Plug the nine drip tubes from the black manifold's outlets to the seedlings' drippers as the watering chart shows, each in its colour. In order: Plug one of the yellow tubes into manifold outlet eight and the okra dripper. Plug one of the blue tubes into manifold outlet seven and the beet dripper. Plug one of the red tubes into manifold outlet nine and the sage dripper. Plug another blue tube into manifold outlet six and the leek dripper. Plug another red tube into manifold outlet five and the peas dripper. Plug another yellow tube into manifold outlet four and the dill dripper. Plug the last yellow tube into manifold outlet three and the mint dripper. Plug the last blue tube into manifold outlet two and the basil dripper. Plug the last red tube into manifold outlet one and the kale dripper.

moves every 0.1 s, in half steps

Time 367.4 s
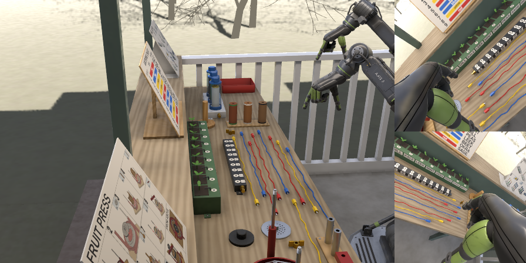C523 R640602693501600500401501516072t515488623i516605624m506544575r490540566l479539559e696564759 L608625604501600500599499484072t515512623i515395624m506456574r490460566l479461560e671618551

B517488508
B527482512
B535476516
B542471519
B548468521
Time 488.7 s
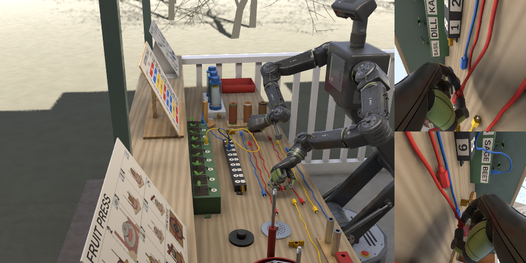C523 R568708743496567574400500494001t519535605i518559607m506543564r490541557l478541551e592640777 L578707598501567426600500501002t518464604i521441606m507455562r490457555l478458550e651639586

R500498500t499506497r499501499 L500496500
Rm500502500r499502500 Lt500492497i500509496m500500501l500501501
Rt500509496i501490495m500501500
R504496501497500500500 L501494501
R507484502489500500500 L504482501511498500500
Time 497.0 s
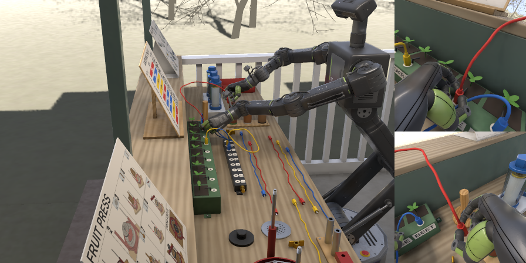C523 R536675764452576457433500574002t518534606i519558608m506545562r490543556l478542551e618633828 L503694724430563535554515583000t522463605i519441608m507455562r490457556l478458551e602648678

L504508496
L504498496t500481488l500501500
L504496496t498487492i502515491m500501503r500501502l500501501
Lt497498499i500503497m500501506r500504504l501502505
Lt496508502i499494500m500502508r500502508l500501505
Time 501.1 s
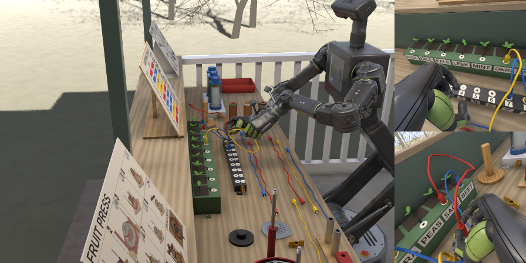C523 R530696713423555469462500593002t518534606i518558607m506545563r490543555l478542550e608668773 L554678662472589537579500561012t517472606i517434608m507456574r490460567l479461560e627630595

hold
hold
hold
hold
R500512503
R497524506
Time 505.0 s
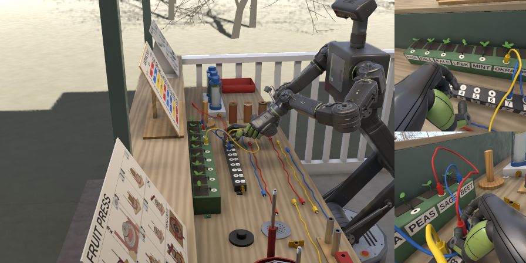C523 R530706713421559481462478590000t521537605i518559608m506545563r490543556l478542551e609669766 L554678662472589537579500561012t517472606i517434608m507456574r490460567l479461560e627630595

R503498503t497502499i501497497m500498507r500496504l501498505
Rt496492501i499506500m500499507r500498508l500499506
Rt496491501i499508500m500499508r500499507l501498507
Rt497491501i499508500m500500506r500500505
Rt498494501i499504500
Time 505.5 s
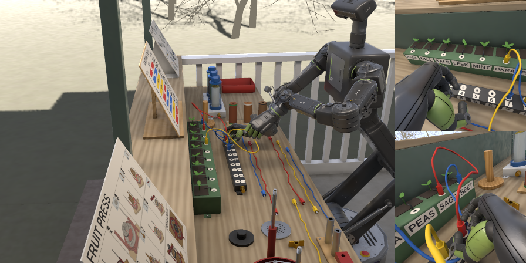C523 R530706713421559481462479590011t518528606i517566607m506543573r490540565l479539558e609669767 L554678662472589537579500561012t517472606i517434608m507456574r490460567l479461560e627630595

Ri500501500r500500501l500500501
R501498501i500499501r500500501
Ri500499500
R504496501i500499500 L503498500
R515490507t499500501 L501498496
R528480517500500500500 L502498490
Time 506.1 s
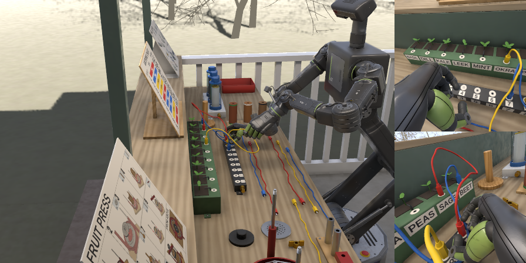C523 R532705714422559481462479590014t516526607i517566608m506543574r490540566l479539559e609669768 L554678662472589537580500561012t517472606i517434608m507456574r490460567l479461560e628630594

R536468540502494493500t500502500e498494564 L503498483
R539460563504486487500t501502499e497484598 L505496479
R531456584505480482500e502472620 L503496480
R522454598506474477500e509456633 L502498479
R520452601507472476500e519444635 L502498479
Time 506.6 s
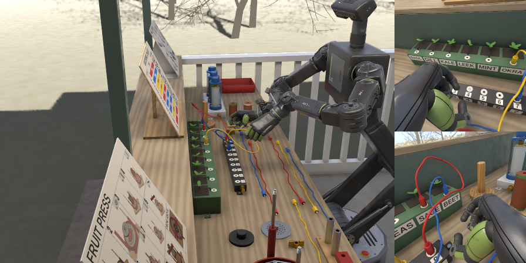C523 R540695731434570473447482583012t517528606i517566608m506543574r490540566l479539559e610664795 L554677656472589537579500561012t517472606i517434608m507456574r490460567l479461560e632629591

R520452601506470475500e528432629 L503498477
R521452599506472475500e536426621 L503498477
R521452599507472476500e546420611 L503498477
R521452599509472475500e555414600 L502496476
R521454597506472475500 L503496477
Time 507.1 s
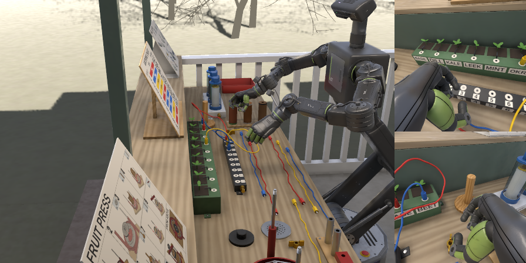C523 R547683758461585464424492564012t517528606i517566608m506543574r490540566l479539559e621643827 L555677649472589537580500561012t517472606i517434608m507456574r490460567l479461560e637627588

R517462578503478480500 L503500483
R513474554503484486500 L502500487
R507486527 L500498492
R501494510500498497500 L501498496
hold
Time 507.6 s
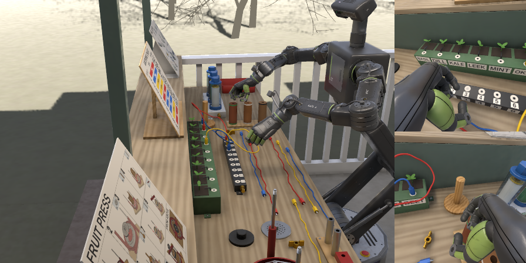C523 R550678771475589461416500554012t517528606i517566608m506543574r490540566l479539559e630633836 L555677646472589537579500561012t517472606i517434608m507456574r490460567l479461560e639626587

R501498499
B500501500
B500507500
B500518500
L501500496500500500500 B500531500
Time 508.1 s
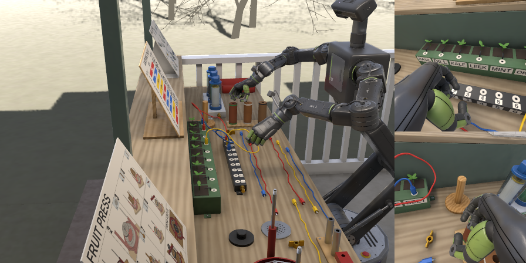C523 R550678768476589461416501554012t517528606i517566608m506543574r490540566l479539559e630633833 L555677644472589536579500561012t517472606i517434608m507456574r490460567l479461560e639626584

B500543500
B500551500
B500555500
B500556500
B500554500
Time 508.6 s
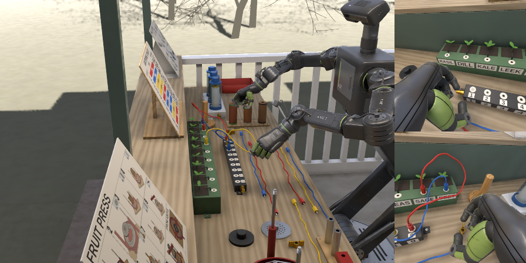C523 R551677739476589462416500554012t517528606i517566608m506543574r490540566l479539559e631633805 L556678615472589536579500561012t517472606i517434608m507456574r490460567l479461560e641627556

L501496504 B500549500
B500541500
B500530500
B500517500
hold
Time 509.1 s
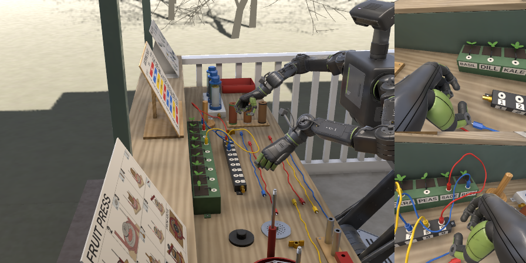C523 R552677719475589462416500554012t517528606i517566608m506543574r490540566l479539559e633633786 L557678595472589537579500561012t517472606i517434608m507456574r490460567l479461560e641627537

hold
hold
hold
hold
hold
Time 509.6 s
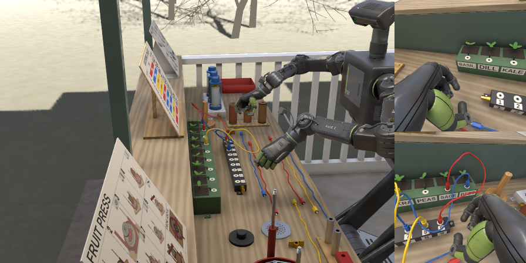C523 R552678720476589461416500554012t517528606i517566608m506543574r490540566l479539559e633633786 L557677596472589536579500561012t517472606i517434608m507456574r490460567l479461560e641626537

hold
hold
hold
R501504507510494499500 L503504500489504497500
R503508514521488493500 L503514500479508493500
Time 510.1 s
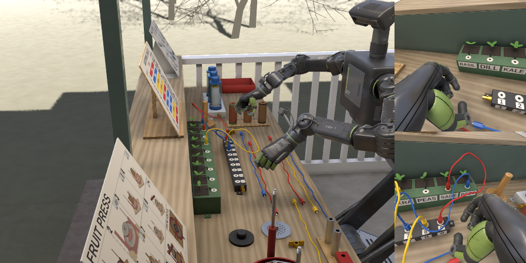C523 R552678721477590464415499553012t517528606i517566608m506543574r490540566l479539559e632633786 L557678595474590534580501560012t517472606i517434608m507456574r490460567l479461560e641627537

R501514521531484492500 L503520500469514488500
R500518525538480491500 L503526500462516487500
R502520528540478489500 L503526500459516487500
R502518528540478489500 L503528500459516487500
R502520525540478489500 L504528501459516487500
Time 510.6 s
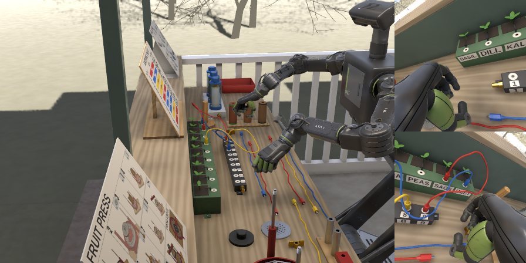C523 R553684729490599493406493534012t517528606i517566608m506543574r490540566l479539559e629632784 L558686594488599504589509546012t517472606i517434608m507456574r490460567l479461560e631628542

R502520525540478489500 L504530501461516485500e457500530
R504522527540480489500 L503530500461518485500
R504522527541480491500 L504530499459518487500
R502524525541480491500 L506530500459516487500
R502526525541480491500e482500487 L506530500459516487500
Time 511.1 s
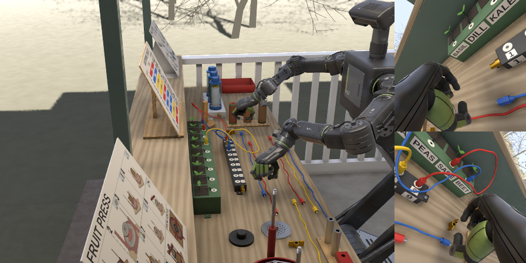C523 R553690737498595530401494512012t517528606i517566608m506543574r490540566l479539559e625633781 L559694593500594467596510527012t517472606i517434608m507456574r490460567l479461560e621630551

R504532524541482491500 L506532500459516487500
R505538526543486492500 L506532500459516487500
R505546523544488494500 L506534500461516485500
R505550520544492496500 L506532500461516485500e470512543
R505546514537496498500 L506526500468514490500e475506535
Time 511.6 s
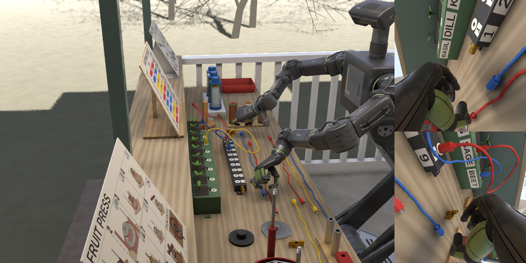C523 R554702745498576565400500497012t517528606i517566608m506543574r490540566l479539559e620637775 L561703591504574433600503509012t517472606i517434608m507456574r490460567l479461560e612634562

R504534510525498500500 L504516499477510494500
R504518504514500500500 L504508499487504496500
R503504500504500501500
R501498499
L501498499
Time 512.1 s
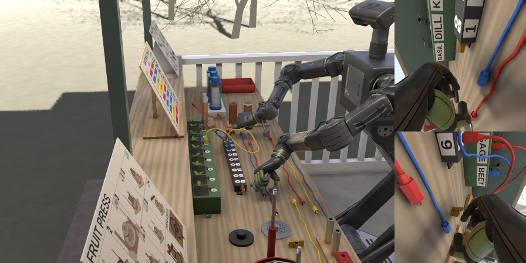C523 R555706747497567574400500496012t517528606i517566608m506543574r490540566l479539559e618641772 L561705591503566425600500504012t517472606i517434608m507456574r490460567l479461560e610635566

R501498499500500500500
hold
L501498499
L503500497
hold
L501498499
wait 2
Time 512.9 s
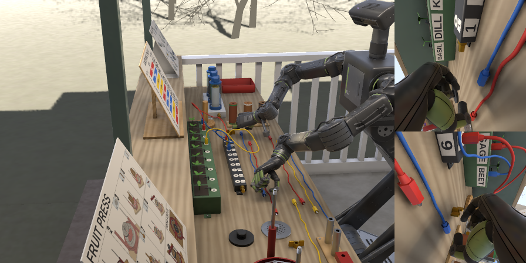C523 R555706747497567574400500496012t517528606i517566608m506543574r490540566l479539559e618641772 L561705591503567426600500504012t517472606i517434608m507456574r490460567l479461560e610635566

R503518514500506500500
R502538525500510500500
R505538517
R507524504
R510512499
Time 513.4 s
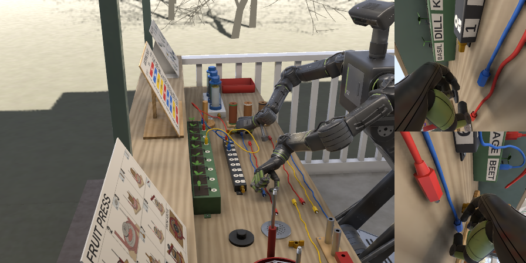C523 R556714751500567574400500500012t517528606i517566608m506543574r490540566l479539559e618644771 L561705591503567426600500504012t517472606i517434608m507456574r490460567l479461560e610635566

R510506499
R508510500e496500496
R506514500
R504512499
Rt501504501i500496501
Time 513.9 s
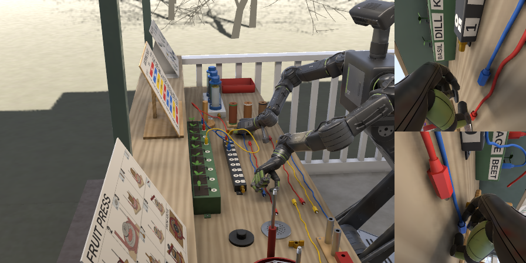C523 R557715751500567574400499501012t516528606i517566607m506543574r490540566l479539559e618644771 L561705591503567426600500504012t517472606i517434608m507456574r490460567l479461560e610635566

R504510499500500497500
hold
Rt502503500i501495500
Ri501495500
R508512500i501495500
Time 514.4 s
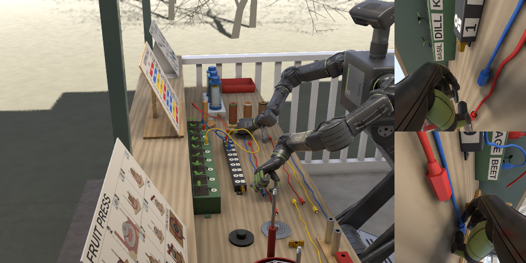C523 R556715751500567574400499501007t516532606i518564608m507543574r490540566l479539559e618645770 L561705591503567426600500504012t517472606i517434608m507456574r490460567l479461560e610635566

Rt501497500i501494500
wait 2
Rt501502499i501496498
Rt502512495i503488493m500500497r500500498l500500498
Rt503519491i504481489r500500497l501500497
Rt503519490i504481488m500500497
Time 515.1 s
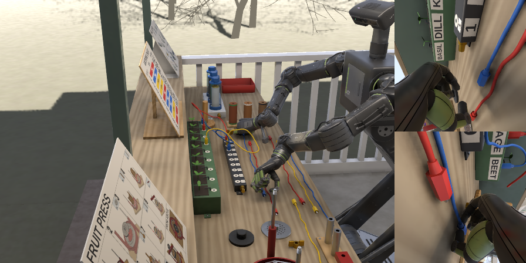C523 R556716751500567574400499501002t517534604i519560606m507543572r490540564l479539558e618645771 L561705591503567426600500504012t517472606i517434608m507456574r490460567l479461560e610635566

Ri503482490m500500497r500500497l501501497
Rm500500497r500500497
Rm500500497l500500498
R507508499m500500497r500500497l500500498
R507498499
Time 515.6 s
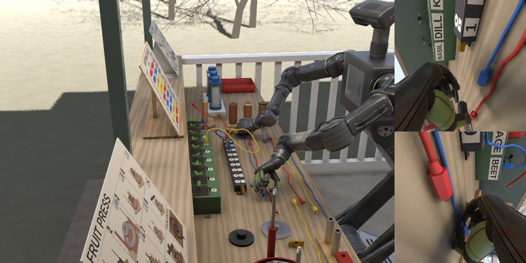C523 R556715751500567574400499501000t518536604i519560606m507543568r490540560l479540554e618645771 L561705591503567426600500504012t517472606i517434608m507456574r490460567l479461560e610635566

R507488496t502516491i503481489m500500497r500501497l500501498
R504474487
R502464473t500513493i502485492m500500497r500501498l500501498
R501474452t500508495i501489494m500500497r500501498l500501498
R501488438t500505497i500492496m500501498
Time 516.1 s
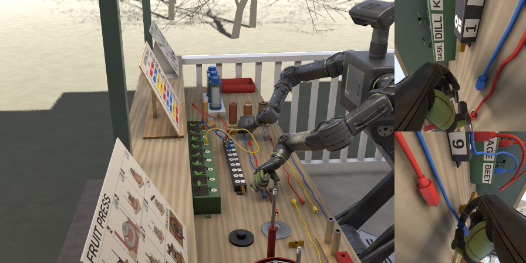C523 R557710746500567574400500501000t518536605i520559607m507543564r490541557l478541552e616644769 L561705591503567425600500504012t517472606i517434608m507456574r490460567l479461560e610635566

R502496445l500501499
R502498459m500502499r499501499
R502498479
hold
hold
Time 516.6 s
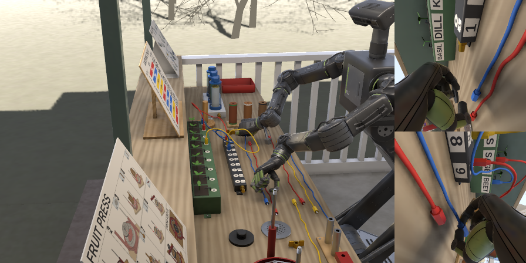C523 R557710735501567574400500501002t518535605i518559607m507545562r490542556l478542550e613647763 L561705591503567426600500504012t517472606i517434608m507456574r490460567l479461560e610635566

L496522493
L492542489503500500500
L492538491
L493522496
L490512498
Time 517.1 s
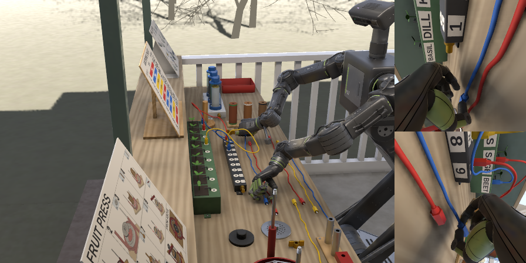C523 R557710736501567574400500501002t518535605i518559607m507546562r490542556l478542550e613647763 L559713589503568426600500504012t517472606i517434608m507456574r490460567l479461560e610638567

L486508500
L486510500
L492514500
L497510500
L500510500t501495500i500504501
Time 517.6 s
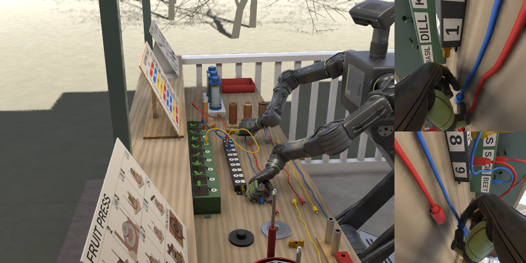C523 R557710736500567574400500501002t518535605i518559607m507546562r490542556l478542550e613647763 L556715589503567426600501504012t516472606i518435607m507456574r490460567l479461560e610640569

hold
hold
Li501504501
Lt501497500i500504501
hold
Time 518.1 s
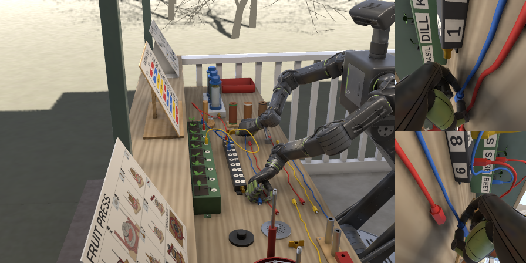C523 R557710736501567574400500501002t518535605i518559607m507546562r490542556l478542550e613647763 L555715589502568426600501504006t516469606i518439607m507456574r490460567l479461560e610640569

Lt502498499i501503499r500500499
Lt502489494i502511494m500500498r500500497l500500498
Lt504481489i504518489m500500497
Lt503479488i504520488m500500497r500500497l501500497
Lm500500497r500500497l501500497
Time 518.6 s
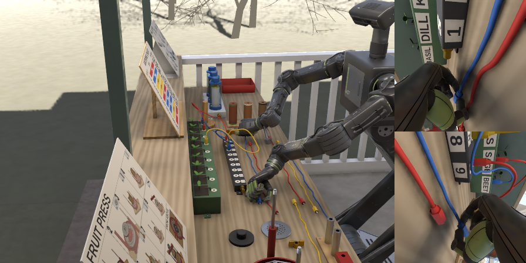C523 R557710736501567574400500501002t518535605i518559607m507546562r490542556l478542550e613647763 L555715589502568426600501504003t517466605i518440607m507456571r490460564l479461558e610640569

Lt503480489m500500497r500500497
Li504520488m500500497r500500497l500500498
Lt504480488m500500497r500500497l500500498
L510506502
L508492503i504521487m500500497r500499497l500499498
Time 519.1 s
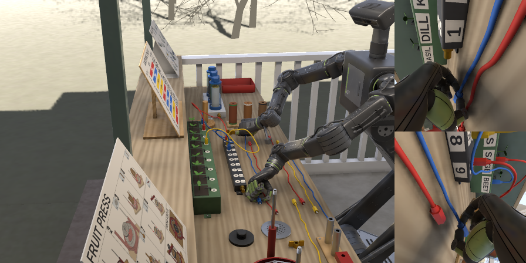C523 R557710736501567574400500501002t518535605i518559607m507546562r490542556l478542550e613647763 L555715589502568426600501504002t517465606i518440607m507456567r490460559l479461554e610640569

L507474504
L504458504t503481488i504520488m500500497l500499498e494474494
Rt499506497m500500501r500501500 L503456503t501485491i502516491m500500497r500499498l500499498
L501472501t501489494i502512494
Lt500490494i501510494m500499498
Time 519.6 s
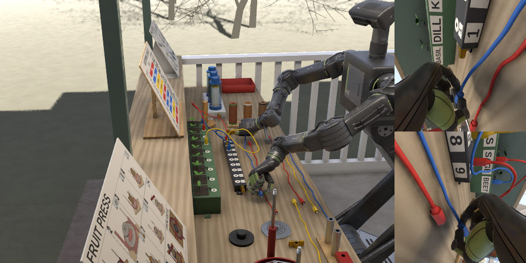C523 R557710736501567574400500501002t518535605i518559607m507546562r490543556l478542550e613647763 L556707590503568426600500504002t518466607i520441608m507456563r490459556l478459551e609635567

Li500510494r499499499l500499499
Lm500499500r499498499
L503498500
R506496500 L508498500
R525492500494498500500e507490516 L531498500503500500500
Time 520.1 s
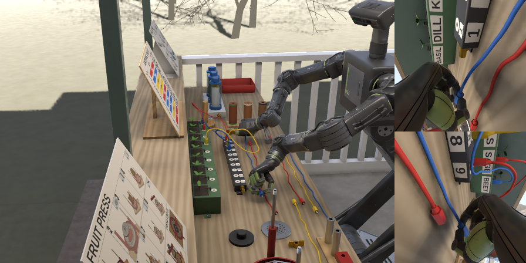C523 R557710736501567574400500501003t518535605i518559607m507546563r490543556l478542550e613647763 L556707590503568426600500504003t518466607i518442608m507455562r490457555l478458550e609635567

R547486502489496500500 L561496500508500500500
R565472504482496501500 L588488501517500500500
R572458505472496500500 L599478502524500502500t501488494i502511494e543484438
R557442504462496498500t500508496i502491495 L582462501533500502500t501486492i503513492
R533432499456498498500t500510495i502489494 L549446502540500501500t501484491i503515491
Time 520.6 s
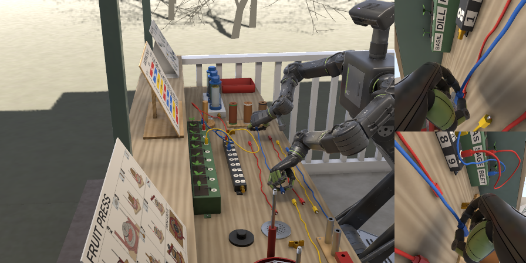C523 R571703736498580561400500497003t518535605i518559607m507546563r490543556l478542550e624639778 L575704591502578437600500503003t518466607i518442608m507455562r490457555l478458550e620632553

R506424492452502499500t500512494i502488493 L518436499542498501500t502482489i504517489
R488420481452504499500t501514492i503486491 L496430496544496502500t502480488i504518488
R474418473452506499500t501513493i503486492e519452523 L480426491544496502500t502481488
R462420467450510501500i503486493 L472424485544494502500t501483490i503516490
R450424462452514502500t500510496i502489495m500500499r500501499 L464426482545492504500t501485491i503514491
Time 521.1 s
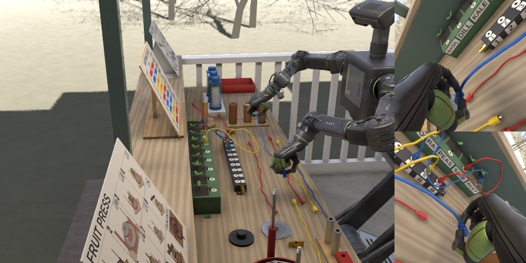C523 R568681729500599515400499502002t517535605i518559607m507546563r490543556l478542550e632627787 L576685591501597477600500507003t518466607i519442608m507455562r490457555l478458550e637621538

R437434458458518502500t500509496i502490495 L454430481544490505500t500489494i501510494
R416448453463526505500 L438440479540484506500t501490494
R400462452469532505500 L424452479534478506500e497486500
R398474443474536505500t501510495i502489494m500500501 L410464479528474506500e474492511
R401482435480540508500t501512494i502487493 L404474481524470507500t500488494i502511494e456496521
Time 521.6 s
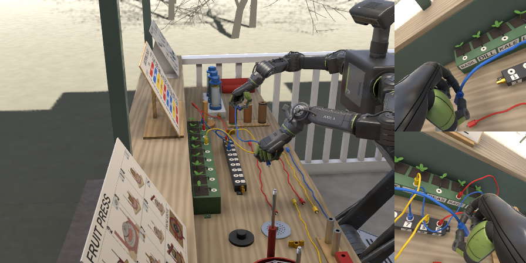C523 R547669716496599485403500524002t517535605i518559608m507546562r490544555l478542550e617628776 L559671587497599510598500522003t518467607i518442608m507455562r490457555l478458550e640617536

R411488422483542511500t502514492i503485491r500500501e418518410 L418484485522466509500
R424486410483544511500t502517491i504484490 L437482489520462509500t501486492i503513492
R434486400486544511500t502519489i504482488 L458482494517460512500t502484491i503515491
R442496394487542513500t502520488i504480487 L479490501517458512500t502482489i504516489
R451502389486538514500 L493488515518458513500t502482490i504516490
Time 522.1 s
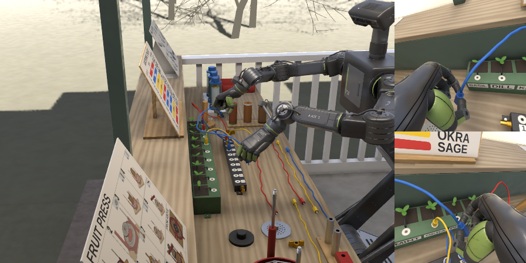C523 R522666688478594473422500563002t517535605i518558608m507546563r490544556l478542550e597632747 L540667585481594527582500557003t518466607i519442608m507455562r490457555l478458550e632618541

R464510385486532514500t503520488e465512372 L501484533518462516500t501487493i502512493
R479522384487526515500i504480486e479514378 L511484548515470516500t501489494i502510494
R489530385487522518500e492518385 L517486561515478516500
R492538397484516524500 L519492565514484514500
R490536409481512529500 L519504563513488513500
